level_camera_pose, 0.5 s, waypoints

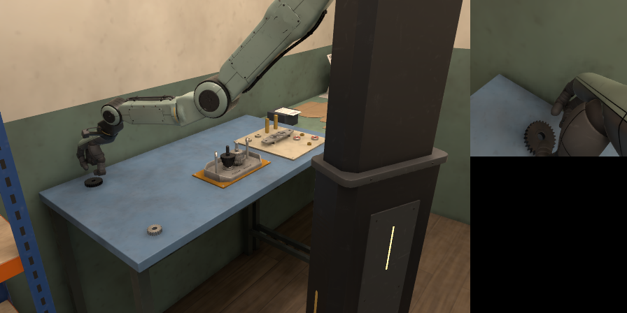R -491 559 1153, -9 99 -10, -76 0 65, 29, tips 22 23 129, 22 90 131, 8 52 89, -13 48 80. Base. Camera 593, -1 40 91, 100 2 0
R377640538491599490424500565029t500500500i500500500m500500500r500500500 B500500500

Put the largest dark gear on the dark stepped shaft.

R377641539491599490424500565032t499496505i499503504m500501499
